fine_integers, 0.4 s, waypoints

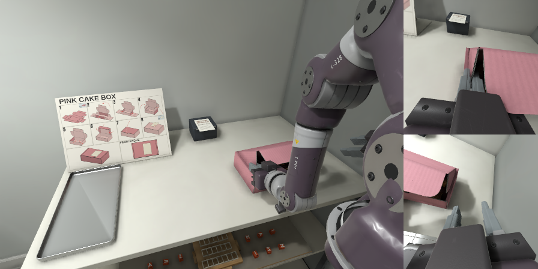R 405 -185 1037, 81 0 -59, 31 -85 43, 45. L 473 113 954, 93 0 -37, -1 -100 -3, 6. Base. Camera 1 410 1418, 83 -20 -53, -24 -97 -1
40466,-18524,103667,24958,7179,12738,4450,47310,11264,95407,-25871,416,-17531,621,0,0,0

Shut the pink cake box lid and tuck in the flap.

41931,-14483,107522,22379,14672,8903,5050,47275,11327,95326,-25903,382,-17407,0,-1,-7,-4
